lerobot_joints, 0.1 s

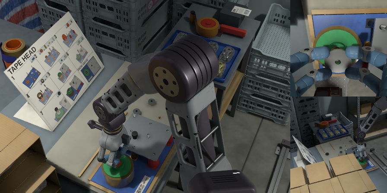R joints 17 11 135 0 33 73, 657 -106 131, 1 0 -100, 1 -100 1, 21, tips 19 -20 130, 18 18 130, -18 17 130, -18 -19 130. Torso joints 334. Base. Camera 232 489 1169, 32 -61 -72, -89 -46 0
{"j1.pos": 16.8, "j2.pos": 11.2, "j3.pos": 135.0, "j4.pos": -0.2, "j5.pos": 33.1, "j6.pos": 73.0, "grip.pos": 17, "thumb_x.pos": 18.6, "thumb_y.pos": -19.6, "thumb_z.pos": 130.2, "index_x.pos": 18.4, "index_y.pos": 17.6, "index_z.pos": 130.1, "middle_x.pos": -18.4, "middle_y.pos": 17.1, "middle_z.pos": 130.0, "ring_x.pos": -18.4, "ring_y.pos": -18.7, "ring_z.pos": 130.0, "t1.pos": 334.4, "forward.pos": 0.0, "left.pos": 0.0, "turn_left.pos": 0.0}

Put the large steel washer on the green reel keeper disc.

{"j1.pos": 16.7, "j2.pos": 11.2, "j3.pos": 136.3, "j4.pos": -0.1, "j5.pos": 32.0, "j6.pos": 73.0, "grip.pos": 5, "thumb_x.pos": 18.5, "thumb_y.pos": -17.4, "thumb_z.pos": 129.4, "index_x.pos": 18.4, "index_y.pos": 12.8, "index_z.pos": 128.2, "middle_x.pos": -18.4, "middle_y.pos": 12.8, "middle_z.pos": 128.4, "ring_x.pos": -18.4, "ring_y.pos": -13.1, "ring_z.pos": 127.7, "t1.pos": 334.4, "forward.pos": 0.0, "left.pos": 0.1, "turn_left.pos": 0.0}
